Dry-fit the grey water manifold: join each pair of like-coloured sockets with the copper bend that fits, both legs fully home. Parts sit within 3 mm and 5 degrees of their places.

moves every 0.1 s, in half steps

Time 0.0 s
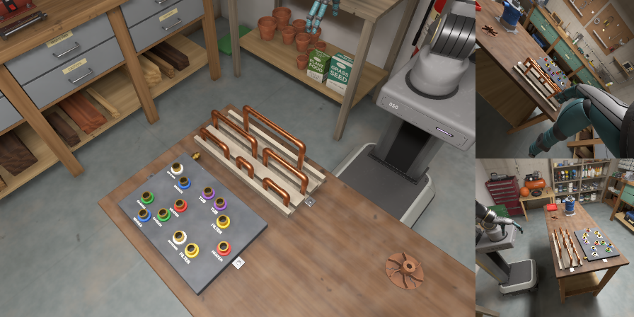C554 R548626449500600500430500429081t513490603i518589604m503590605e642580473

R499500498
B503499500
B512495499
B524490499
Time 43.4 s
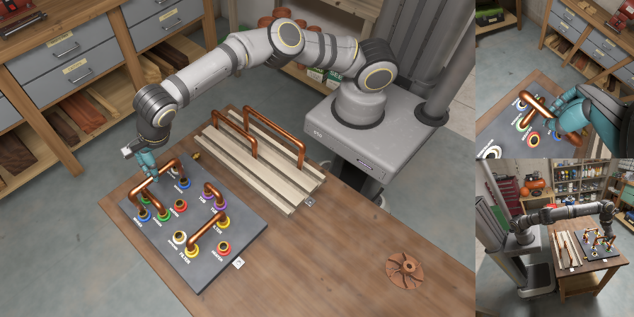C554 R441659356512591459434538565010t513527605i516550605m502549605e516613409

hold
hold
hold
R503498501
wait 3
R501504502496498501500
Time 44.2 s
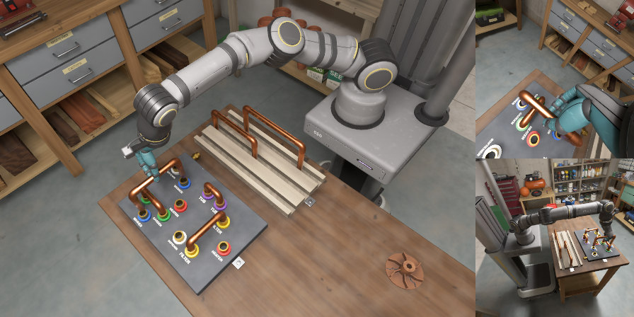C554 R441659356512591459434538565010t513527605i516550605m502549605e516612410

R501508502493494505500
R501508504491494506500
R501506504493496505500
R501506502
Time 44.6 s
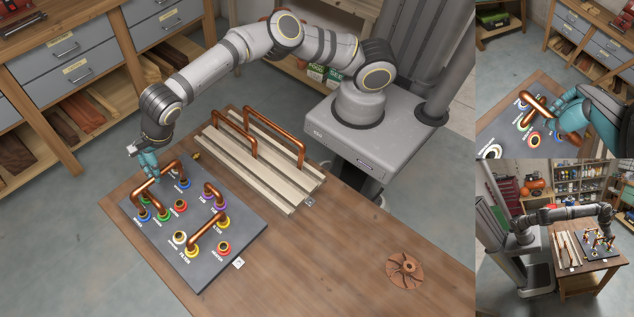C554 R441660356511589456431538561010t513527605i516550605m502549605e516611414

R500508500498498501500
R500512500
R500516500
R500518500
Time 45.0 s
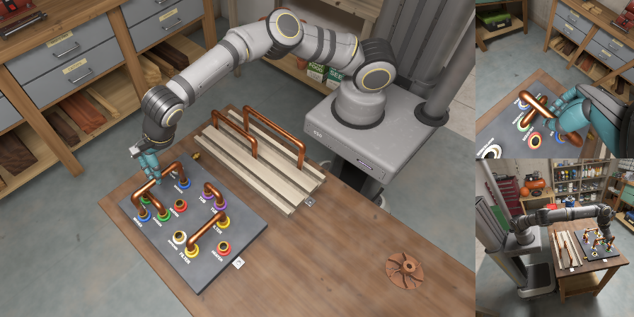C554 R441663356511589455430539560010t513527605i516550605m502549605e515611415

R500518500
R500518500
R501516502
R501510502
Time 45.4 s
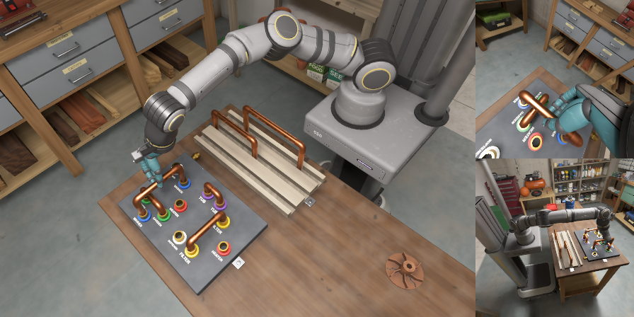C554 R441666356511589455430539560010t513527605i516550605m502549605e515612416

hold
R500500500
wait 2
R500500500t499502500i501499500m501500500
Rt500500501i500499500m500499500
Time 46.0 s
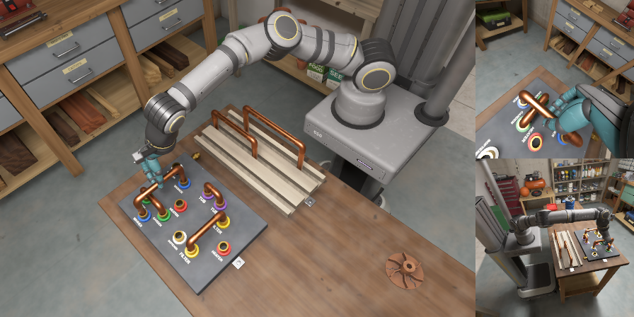C554 R441667356511589455430539560011t513527605i516550605m502549605e515613416

Rt500499500i500501500m500501500
Rt500500499i499501500m499502500
Rt500499499i500503500m500503500
R500498500t500498500i500503500m500503500
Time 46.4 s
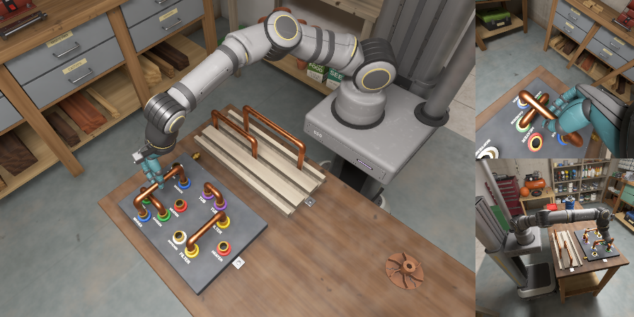C554 R441667356511589455430539560015t513525605i516552605m502551605e515613416

R497486503t500494500i500507500m500507500
R495474509500498500500t500495500i501505500m501506500
R500466522501488504500m501505500
R511466532505480507500
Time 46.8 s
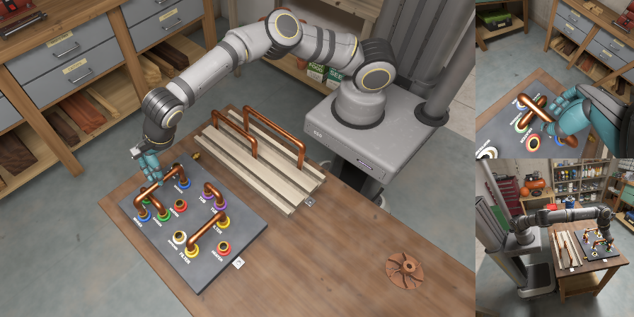C554 R441664358511589456429538559026t513520605i517558605m503558605e515611417

R528470543506470510500
R540480546506464510500
R547488546506458510500
R546494544509458511500
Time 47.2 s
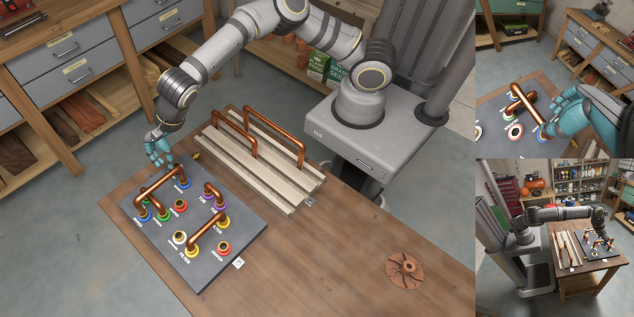C554 R446660365513591461417532546027t513519605i517558605m503559605e520604429

R545496542509458511500t500501500
R544498540509458511500
R544498538507458512500
R540498536507458512500
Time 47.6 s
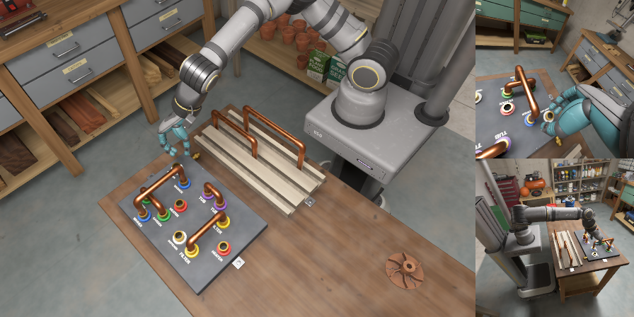C554 R455659374515595471404521520026t513520605i517558605m503559605e528599441

R540498536508458510500e536496557
R538498536508458510500e535502555
R538498536509458511500e537504554
R540498536507458512500e539506553
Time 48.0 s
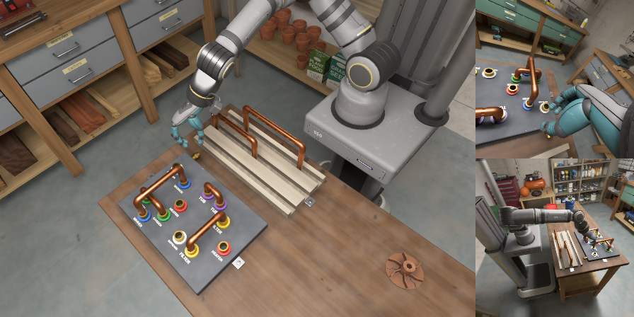C554 R463659381514597480401514494026t513520605i517558605m503559605e535598451

R539496534507460512500e539510553
R540498536507460512500
R541498537509458511500
R544498538509458511500
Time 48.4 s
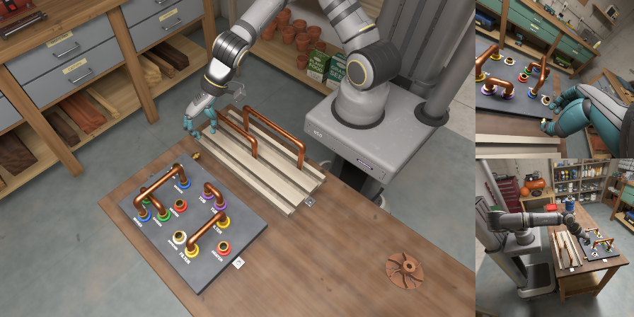C554 R469659387511599487404507472026t513520605i517558605m503559605e542600461

R545498538508458510500
R546500540508460510500
R547502541508462510500e545544553
R544504540506464510500
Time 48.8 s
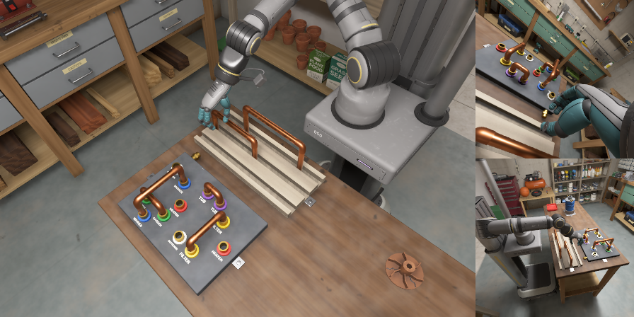C554 R479659396505600496416502446026t513520605i517558605m503559605e551606471

R540506536506468509500
R534510531505474507500e543522526
R523514521504482505500e533506513
R513516512503488503500e521496504
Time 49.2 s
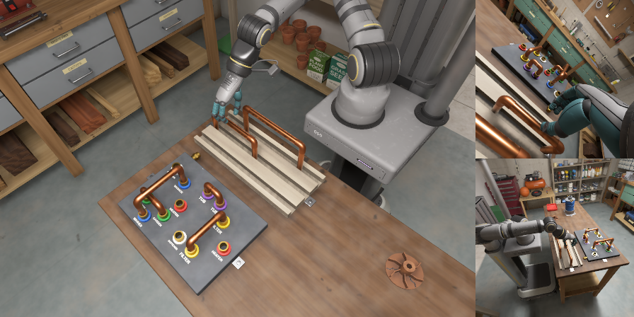C554 R485660402501600499426500433026t513520605i517558605m503559605e559611477

R506512504
R503506501
R500502500
hold
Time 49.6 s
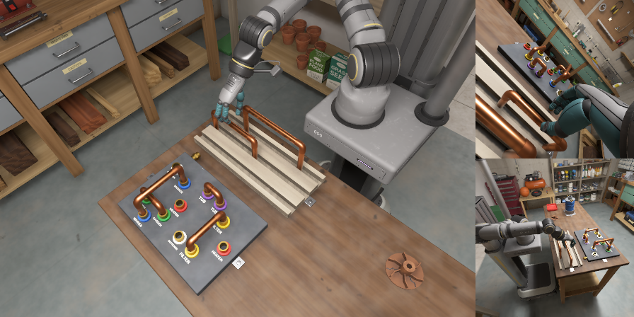C554 R486662403500600500429500430026t513520605i517558605m503559605e560611477

hold
hold
hold
R497500497
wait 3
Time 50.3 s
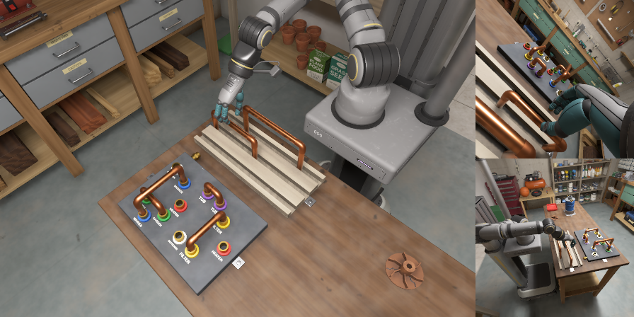C554 R486662403500600500428500430026t513520605i517558605m503559605e560611477

R499514498500498500500
R499526498
R499536498
R499536498
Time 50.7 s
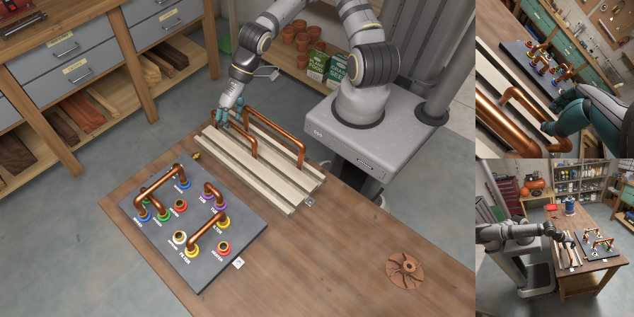C554 R486667403500600500429500429026t513520605i517558605m503559605e559611477

R499534498
R499526498
R499514498
hold
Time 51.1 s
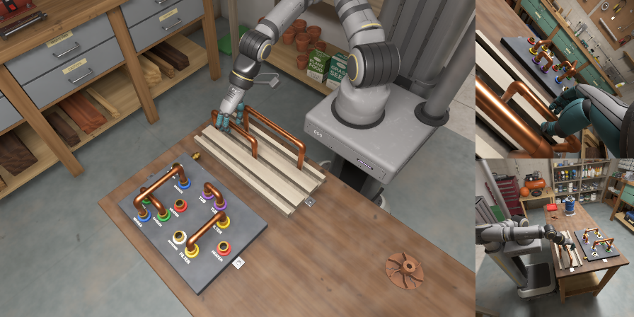C554 R486671403500600500429500429026t513520605i517558605m503559605e558611477

hold
hold
Rt501509500i500491500m500490500
hold
R499500498
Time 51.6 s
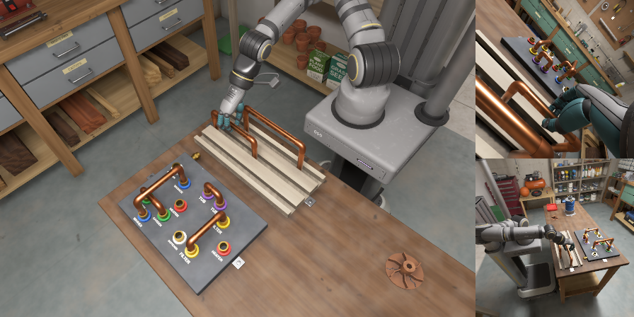C554 R486671403500600500429500429013t514526605i517552606m503551605e558611476

Rt500505499
Rt500508498i501495499m501495499
Rt500512497i501494499m501494499
Rt501514496i501492498m501492498
Rt501517495i500491498m500491498
Rt501519493i499490496m500491496
Rt500521492i497490496m499491495
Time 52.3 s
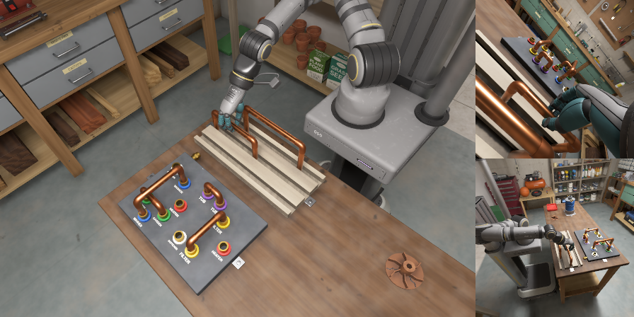C554 R486671402500600500429500429010t514527605i519549606m504549606e558611476

hold
hold
R497480499
R497458499e504500500
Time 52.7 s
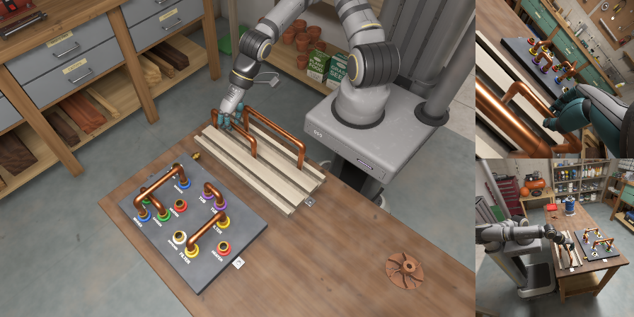C554 R486670402500600500429500429010t512527605i516550606m502550606e558611476

R500430500e509498501
R500410500e508494499
R499390498t498503499i502498499m502500499e504486494
R496382491t498505499i503497499m504499499e495478487
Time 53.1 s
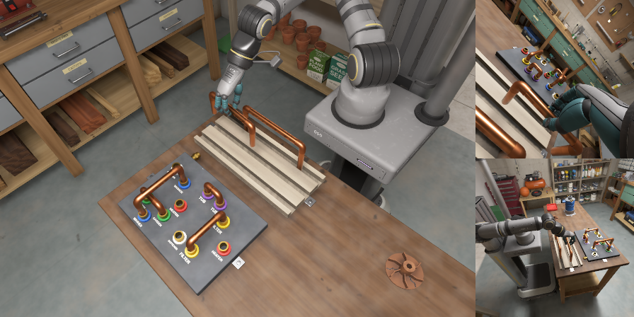C554 R486652402500600500429500430012t512527605i517551606m503551606e560610476

R490390465t499508498i503496498e474466474
R481408437t500511498i502494498m503495498e455456458
R470440404t501515496i500494498m500493497e436450442
R465468387t502517495i498494498m498491496e428452430
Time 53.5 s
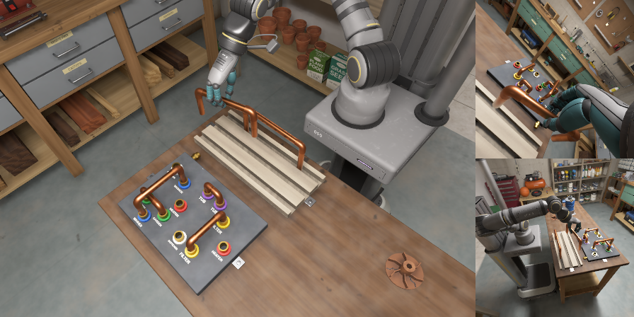C554 R482637390500600500429500429011t511527605i521549605m506552606e553603469

R461488378e427456420
R461498378e431462414
R461500376499500503500e433470409
R461502378t500505498i498499500m499496499e436480405
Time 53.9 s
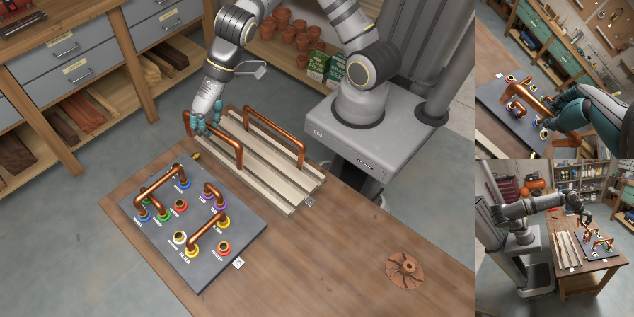C554 R476636370500600500429500429010t512527605i519550605m504551606e540595453

R461502376t500507497i497498500m498495499e438492400
R461504378t501509496i496496500m498493498
R462514379t501512495i498494499m500491497
R464532389t502514495i500492498m502490496
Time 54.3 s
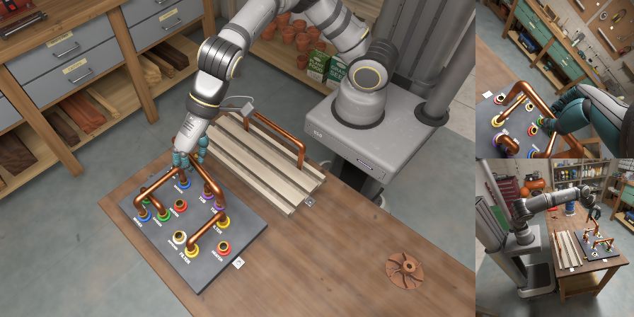C554 R470637348500600500429500429010t512527604i515551607m501549606e529595434

R472560414t502516495i502490496m503491495
R480584445499500503500
R490588476
R495580493t498504500m499501500
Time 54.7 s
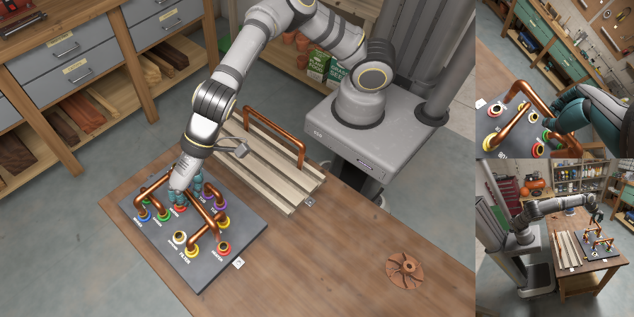C554 R466651335499600500429499429010t514527605i517550606m504548605e522600424

R498558501t497506500
R501538502t498510499m498502500
R501520502t500515497
Rt502519495m500498500
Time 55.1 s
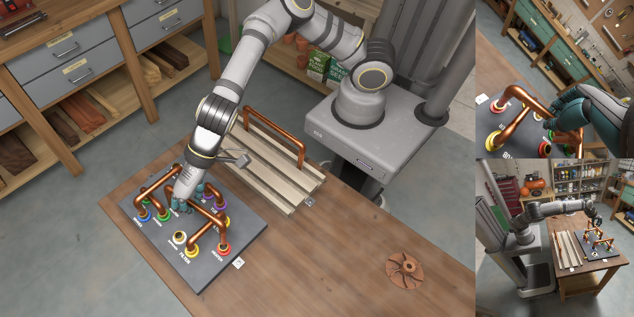C554 R466658335499600499429499429011t510527606i517549605m502552606e521601424

R500502500t504522492m501495499
hold
hold
Rt500501498
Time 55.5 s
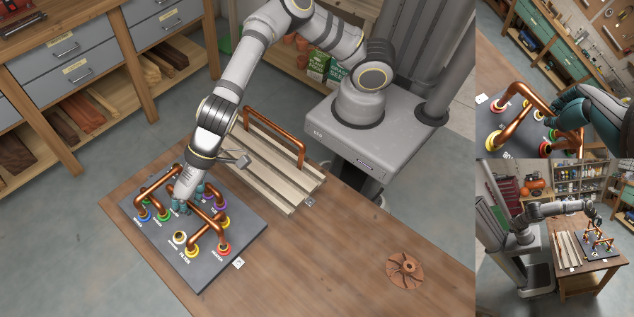C554 R466658335499600499429499429010t511530605i517552606m503553607e521601424

Rt500501498
Rt501502497
Rt502508497
Rt503514496
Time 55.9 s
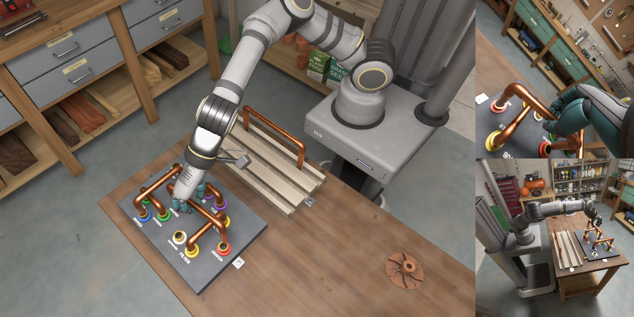C554 R466658335499600499429499429011t511524604i517547605m503549606e521601424

Rt503516497
hold
R501498502
hold
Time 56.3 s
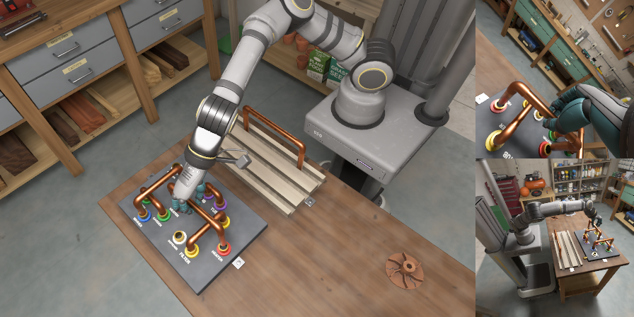C554 R466658335499600499429499429010t512527605i517549605m503550606e521601424

hold
hold
R500504500500502500500
R500510500502504499500
R500512500502506499500
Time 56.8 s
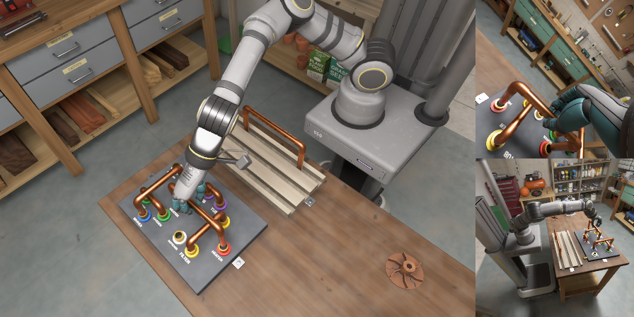C554 R466659335499600500429499430010t512527605i517549605m503550606e521601424

R500510500
R500508500
R501508502
R501512502
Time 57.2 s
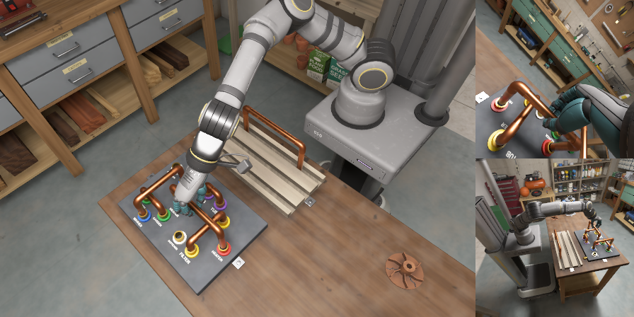C554 R466661335499600500427499431010t512527605i517549605m503550606e521601423

R501514502
R500518500
R500520500
R500518500
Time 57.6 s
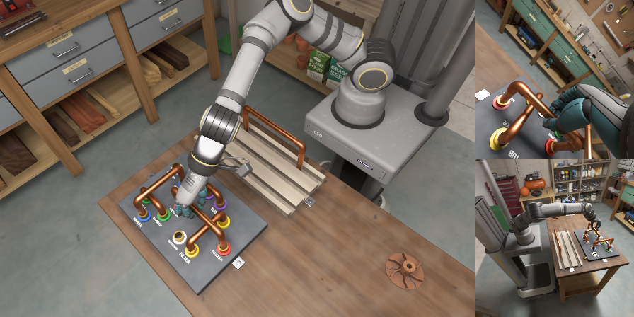C554 R466665336499600500427499431010t512527605i517549605m503550606e521602423

R500514500
R500508500
R500504500
hold
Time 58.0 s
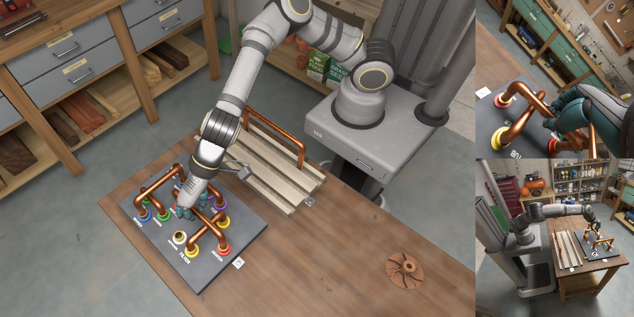C554 R466667336499600500427499431010t512527605i517549605m503550606e520602423

hold
hold
Rt501507498i500496498m500498499
Rt500499500i500499500m500499500
Ri500501500m500501500
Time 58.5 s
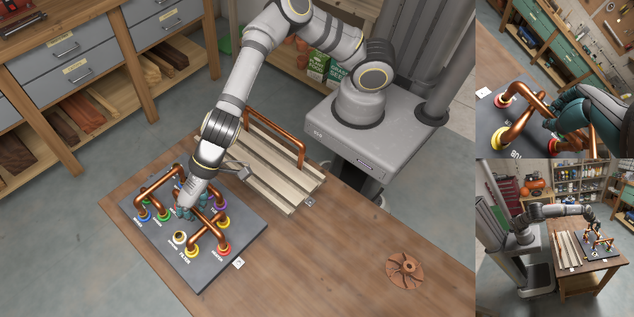C554 R466667336499600500427499431013t512525605i517550606m503551606e520602423

Rt500499500i500501500m500502500
R498500501t500499500i500502500m500503500
R498498501t500498500i500503500m500503500
R500488500t500493499i500508499m500508499
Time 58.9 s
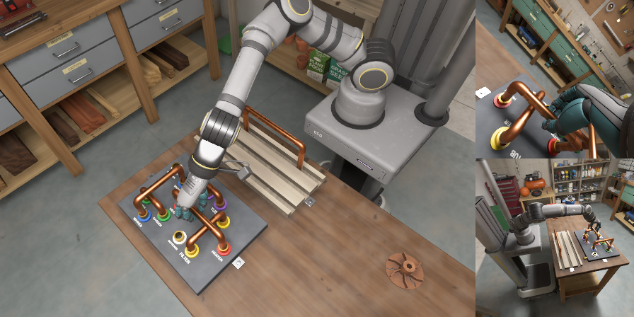C554 R466667336499600500427499431017t512524605i517553606m503554606e520602423

R501472502t501495499m500506499
R505452507501502497500i500504500m501504499
R510436515502500495500
R530434537503500492500
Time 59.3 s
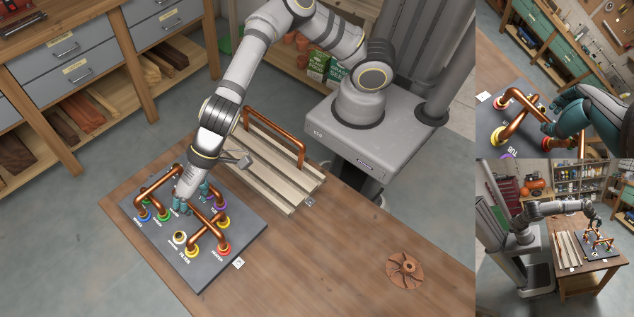C554 R468658337501600501427501432027t513519604i517559605m504559605e522600424

R549442562503500490500e536470561
R563464582504500490500
R570482593506500487500
R573496596505498485500
